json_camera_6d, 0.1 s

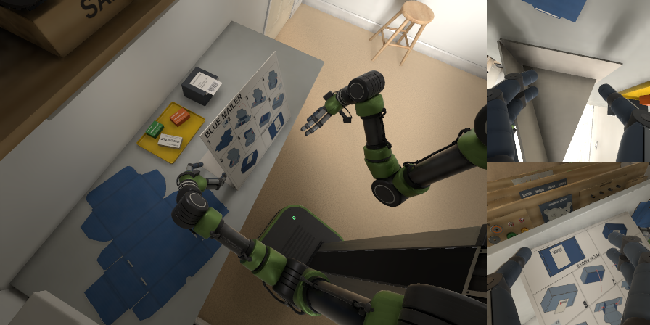R 247 -146 844, -62 51 60, -35 50 -79, 99, tips 0 -59 146, 12 58 146, -12 58 146. L -118 32 797, 38 -26 89, -85 -48 22, 79, tips 0 49 146, 12 -48 147, -12 -48 147. Base. Camera 1617, 9 -38 -92
{"right": {"position": [0.247, -0.146, 0.844], "rotation": [0.703, 0.699, 0.133, -0.351, 0.504, -0.789], "gripper": 0.099, "thumb": [0.000, -0.059, 0.146], "index": [0.012, 0.058, 0.146], "middle": [-0.012, 0.058, 0.146]}, "left": {"position": [-0.118, 0.032, 0.797], "rotation": [-0.366, 0.839, 0.402, -0.852, -0.476, 0.219], "gripper": 0.079, "thumb": [0.000, 0.049, 0.146], "index": [0.012, -0.048, 0.147], "middle": [-0.012, -0.048, 0.147]}, "base": [0.000, 0.000, 0.000]}

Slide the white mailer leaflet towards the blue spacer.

{"right": {"position": [0.247, -0.146, 0.844], "rotation": [0.703, 0.699, 0.133, -0.352, 0.504, -0.789], "gripper": 0.100, "thumb": [0.000, -0.059, 0.146], "index": [0.012, 0.057, 0.147], "middle": [-0.012, 0.057, 0.147]}, "left": {"position": [-0.115, 0.029, 0.804], "rotation": [-0.365, 0.839, 0.402, -0.852, -0.476, 0.219], "gripper": 0.080, "thumb": [0.000, 0.049, 0.146], "index": [0.012, -0.048, 0.147], "middle": [-0.012, -0.048, 0.147]}, "base": [0.000, 0.000, -0.001]}
